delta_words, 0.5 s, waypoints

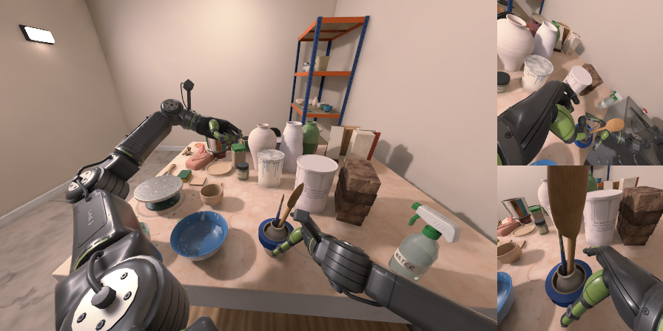R 109 414 344, -55 73 40, 54 -5 84, 96, tips 15 -27 116, 23 121 117, 4 125 121, -17 140 103, -37 122 87. L -42 176 501, 66 36 -66, -65 -18 -74, 16, tips 17 -25 106, 17 -68 107, 6 -43 74, -10 -40 66, -21 -39 59. Camera 519, 0 47 88, 100 0 0

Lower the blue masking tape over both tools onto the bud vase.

R right 72 up 52 near 51 tipaway 0t500500500i500503498m499500500r500499501l499501499 L right 0 open 1t500500499i500500500m500500499r500500499l500500500
